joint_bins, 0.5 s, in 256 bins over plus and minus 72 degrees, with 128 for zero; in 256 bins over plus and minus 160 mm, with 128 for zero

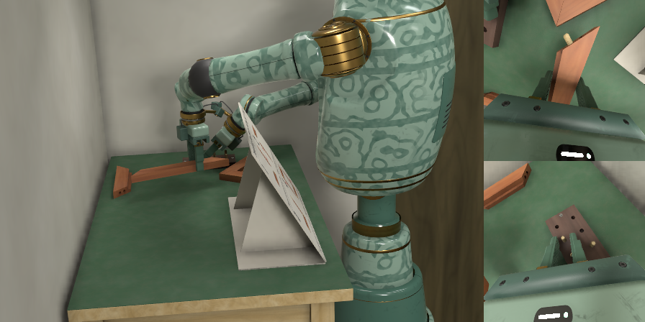R joints 37 33 -63 96 26 -69 -101, 542 -158 38, 70 7 -71, 10 -100 0, 22. L joints 81 4 -104 65 109 -85 131, 499 6 74, 1 0 -100, -70 72 -1, 44. Torso joints 428. Base. Camera -333 1796 765, 34 -88 -33, -94 -35 -5

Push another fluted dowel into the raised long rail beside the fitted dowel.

128 128 128 128 128 128 128 0 128 128 128 128 128 128 128 80 128 128 128 128
